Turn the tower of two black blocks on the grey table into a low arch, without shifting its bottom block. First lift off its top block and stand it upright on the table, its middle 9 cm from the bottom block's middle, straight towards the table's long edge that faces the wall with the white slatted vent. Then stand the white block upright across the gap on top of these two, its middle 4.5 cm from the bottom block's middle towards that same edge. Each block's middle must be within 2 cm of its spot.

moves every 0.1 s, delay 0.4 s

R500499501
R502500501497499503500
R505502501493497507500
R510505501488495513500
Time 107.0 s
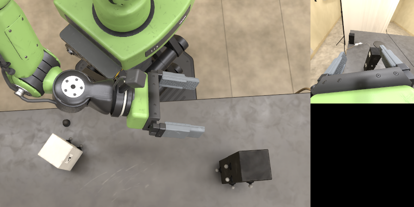C576 R522670290596528495504468405094e442606319

R514508502484493518500
R516510502480492522500
R517510502478491523500
R516509501478491523500
R515508500479491524500
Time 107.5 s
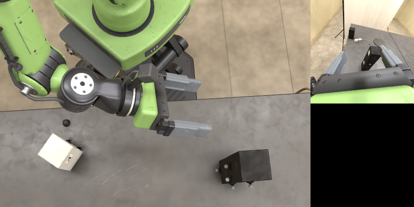C576 R524672290592540496514458410094e447602321

R515507499479491524500
R515507499478491524500
R515507499478491523500
R514507499478491523500
R514506498478491523500
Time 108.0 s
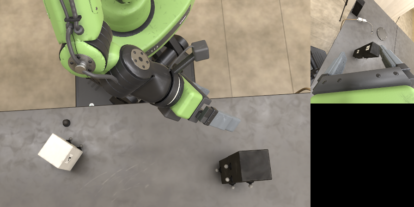C576 R533677290569571488549441435094e469590332

R514505498478491524500
R514504497478491524500
R514504497478492524500
R514503497478492523500
R515503498478491523500
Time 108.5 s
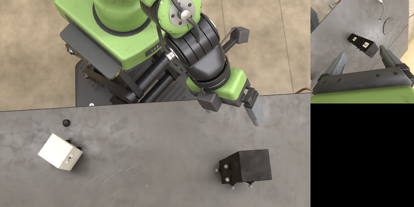C576 R541681289540585466580449469094e484586342

R514502498480492521500
R512502498483494519500
R508501499487495514500
R504501500491497510500
R501500500494498505500
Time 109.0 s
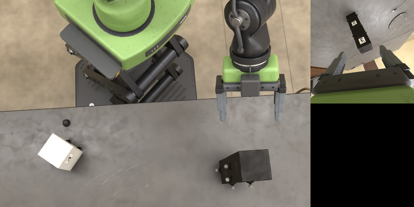C576 R549683288514577438598480498094e500591334

hold
hold
hold
hold
hold
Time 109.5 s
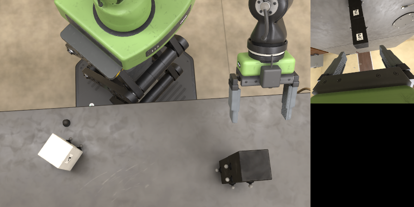C576 R554684287505567426600500507094e518598332

R497499499
hold
R497499499
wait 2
R498500499
R498504492
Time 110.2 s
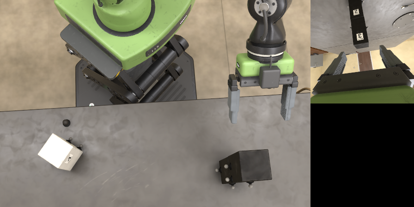C576 R553684287505566425600500507094e518599332

R498511482501501501500
R499519471
R499527463
R499532461
R499535463
R499532469
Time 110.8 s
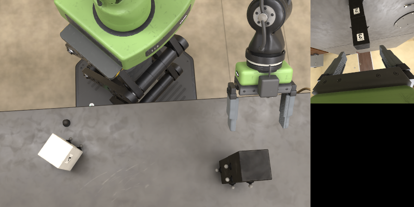C576 R553687282504567426600501506094e519600329

R500526474500499499460
R500518482500499499460
R500511489500500500460
R500505495500500500460
R499501499500500499460
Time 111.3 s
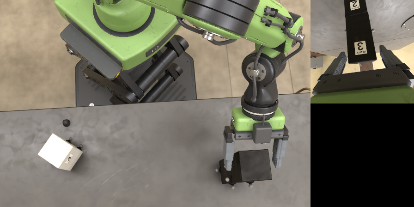C576 R553704264503567426600501505094e523613314

R499500500500500499490
R499500500500500500490
R499500500500500500490
hold
hold
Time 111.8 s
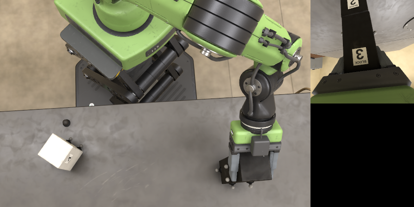C576 R553708259504567426600500506068e524618309

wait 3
R499491500
R499482500e491490503
R499479500
R498483501
R499489501
hold
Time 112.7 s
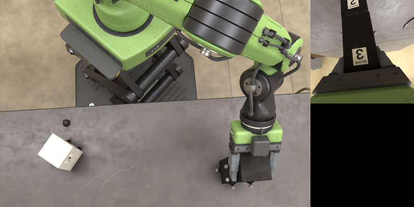C576 R553708259504567426600501506068e524617310

hold
hold
hold
hold
hold
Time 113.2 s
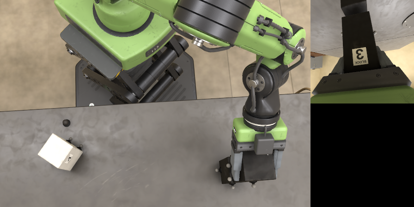C576 R553701259504567426600500506068e520613311

R499498501
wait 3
R498497511
R497497524
R497498540
R497502548
R498518542e530509522
R498536530e539524517
R498549515e542538509
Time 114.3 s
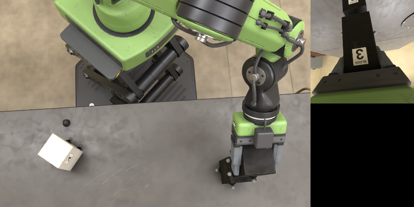C576 R553701264504567426600500506068e521612314

R498554505
R498553501e531549499
R498548501500500500500e526546503
R499538501e519537503
R499528500
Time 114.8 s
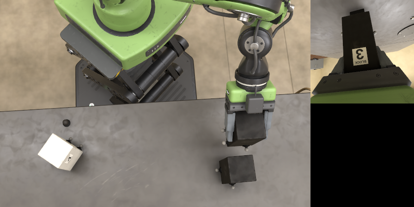C576 R553714282504567426600500506068e537619323

R498518500
R498511500
R498504500
hold
R499499501
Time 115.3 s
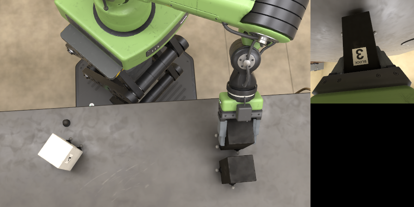C576 R553737282504567426600501506068e549641323

hold
R499499500500500500526
hold
hold
hold
hold
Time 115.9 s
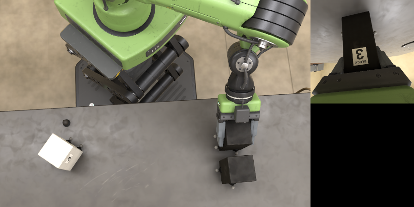C576 R552740282504567426600501506068e550644323

hold
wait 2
R499497500
R499492500e499493499
R499485500e499486499
R499477500e499478500
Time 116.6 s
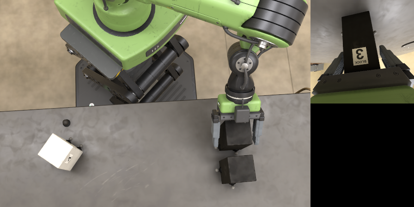C576 R552740282504567426600501506094e550644323

R498474500e499475500
R499476500e500477500
R499477500e500478500
R499480500e501481500
R498479500e500480499
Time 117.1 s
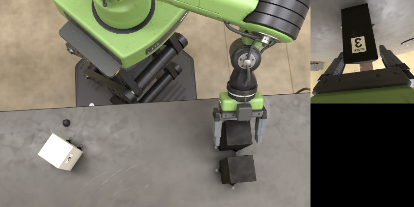C576 R552733282504567426600501506094e550639323

R498478500e500479499
R498478500e500479500
R499480500e501481500
R499479500e500480500
R499481500e500482499
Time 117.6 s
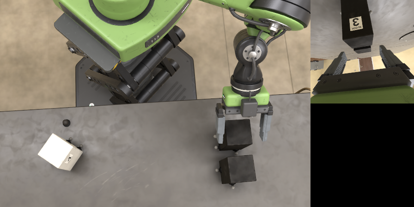C576 R552722282504567426600501506094e550627323

R498485500e501486499
Re502493499
R499496500
R499500500
hold
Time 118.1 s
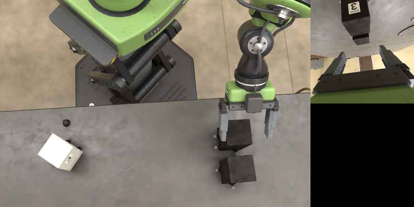C576 R552712282504567426600501506094e550616323

hold
R488498494501502500500
R476500488501504500500
R462501481501506499500
R452502478502507499500
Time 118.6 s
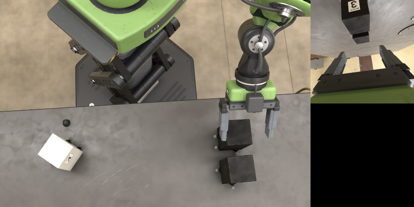C576 R552711282504567426600501506094e550615323

R445503478502508499500
R443503480502508499500
R442503483502508499500
R441503486502509500500e471506467
R440503490502509500500
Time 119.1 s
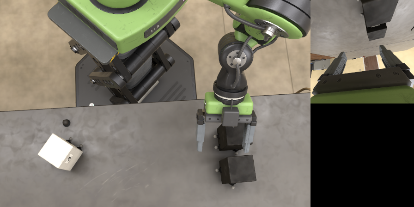C576 R536712274498569427600500497094e545615315

R440503492502509500500
R440504496501509499500
R439503498501509500500
R440503502501509500500
R440503505501509500500
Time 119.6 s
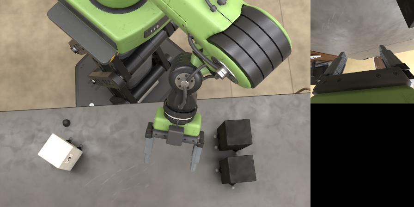C576 R506714266487571431598499482094e532618299

R440503509501509500500
R441503512501509500500
R442503515501509500500
R444503518500510500500
R450503518500509500500
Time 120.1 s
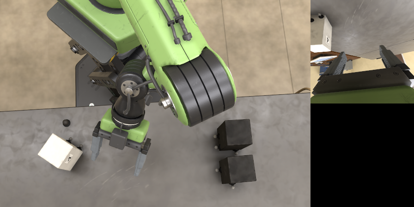C576 R475717266477573435594499466094e516624287

R459502517500507500500e484528495
R470501513500505500500e492523498
R481500509500503501500e497514500
R491500505e498505501
R497501503500501500500e499502499
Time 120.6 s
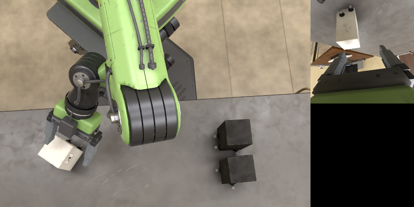C576 R447719274467573441587499451094e498634280

Re500499500
hold
hold
R497507496499501501500
R495516492497501502500e507518504
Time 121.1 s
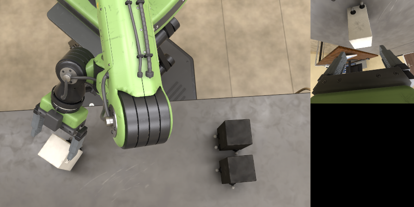C576 R440719277465573442585500448094e495641280

R493527490497501502500e494518501
R494535490e472512498
R494536491499501500500e461503496
R495531493500500500460e471506499
R497521496500500500460
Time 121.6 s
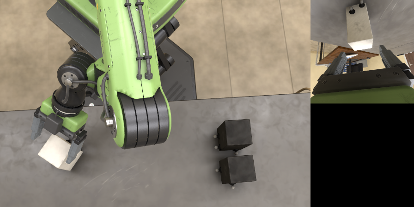C576 R439724275463572441585500447094e495644280

R499513499500500500460
R500505500
R500501501
R500499501500500499460
R500499501500500499460
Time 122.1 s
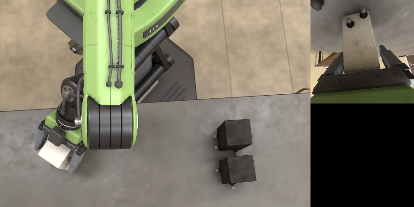C576 R437740271462570440584500446094e483649279

R500499501500500500490
R500499501500500500490
R500499501500500500490
hold
hold
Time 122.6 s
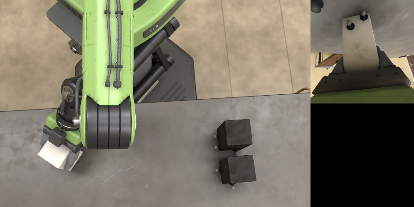C576 R437741271462570440584500446067e482649279

hold
hold
R500499502
R501499502
hold
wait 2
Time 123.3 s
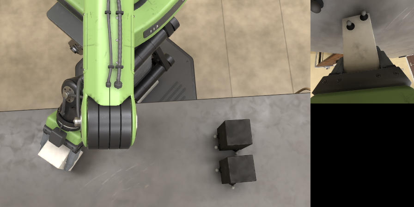C576 R437741271462570440584500446067e482650279

R502489500
R506477497500499500500
R513464493500498500500
R521457490500497500500
R530456488500495500500
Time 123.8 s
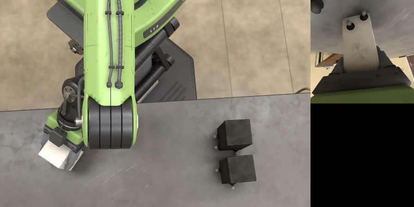C576 R437741271462570440584500446067e482650279

R537459487500494500500
R542465488500493500500
R546469489500493500500
R550474491499492500500
R552478492499492500500
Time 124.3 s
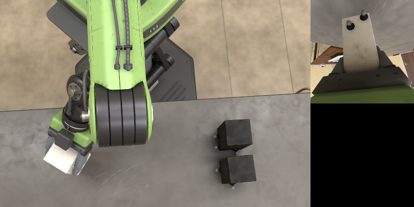C576 R448722266465571438587500451067e489631279

R554482494500492500500
R554484495500492500500
R555487498500491500500
R556489499500491500500
R557491501499491499500
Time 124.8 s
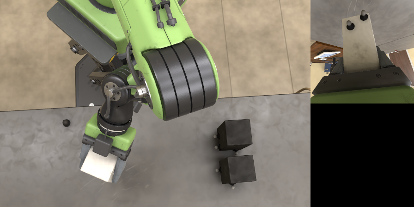C576 R473708261474570434593500463067e508613286

R556492503499491499500
R556494505500491500500e520492520
R557495506500491500500
R556496508500491499500
R555498509500491499500
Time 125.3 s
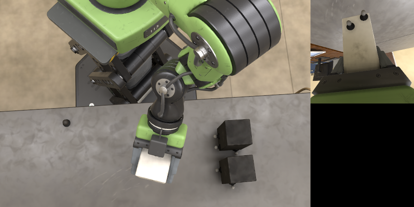C576 R502703260485570431598500478067e524603299

R555498511500491500500
R554498512500491500500
R547499512500492499500
R538500511500494499500
R527500508500496499500
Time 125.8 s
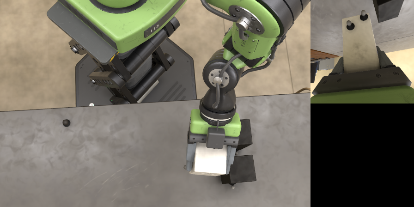C576 R532701264496571429600500494067e535600310

R517499505500497500500
R508498502
hold
hold
hold
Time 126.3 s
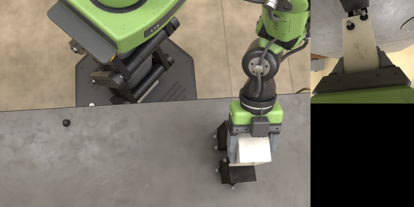C576 R553702269504571429600500505067e542601318

hold
R498499500
R497499499
hold
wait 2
R499504500
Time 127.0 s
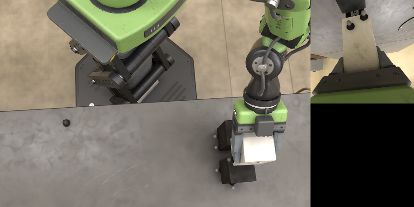C576 R554702269504571429600500506067e542601319

R499510501499500500500
R499513501
R499511501
R499509500
R499506500
hold
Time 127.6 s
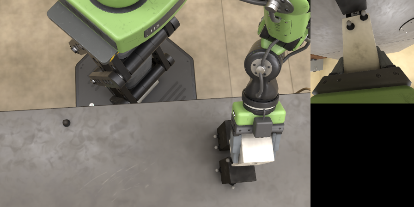C576 R554704269504570429600500506067e543604318

R499500501
hold
hold
R499499500500500500527
hold
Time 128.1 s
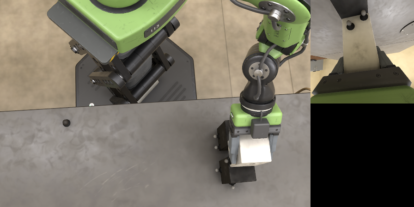C576 R554709269504570429600500506067e545608318

hold
hold
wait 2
R498498501
R498492507
R498484516
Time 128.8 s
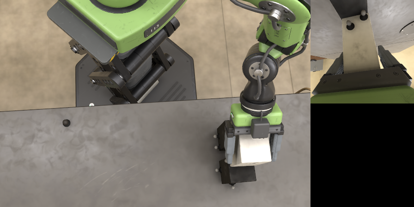C576 R554709269504570429600500506093e545608318

R497475527
R496468534
R496464538
R497464538e494468530
R497468534e492472526
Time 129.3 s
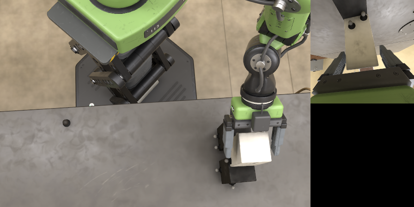C576 R554705273504570429600500506094e545606320

R497473527
R497481519
R497488512
R498494506
R499497502
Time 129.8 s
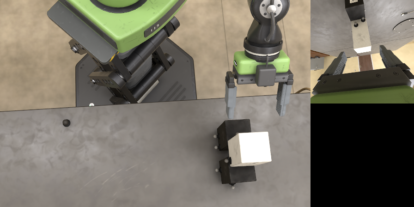C576 R553688292505570429600500506094e544590335

hold
hold
R498499500
hold
hold
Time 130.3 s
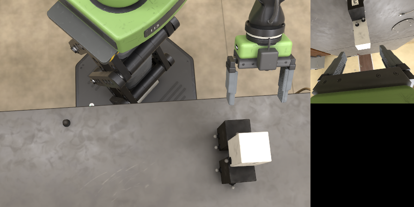C576 R552684296504570429600500506094e541585340

hold
hold
hold
hold
hold
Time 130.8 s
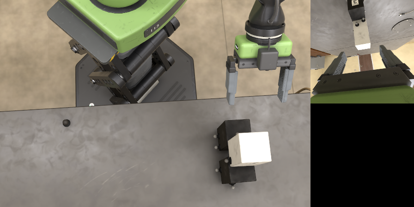C576 R552684296504570429600500506094e541585340

hold
hold
hold
hold
hold
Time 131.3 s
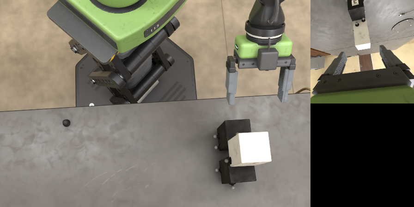C576 R552684296504570429600500506094e541585340

done
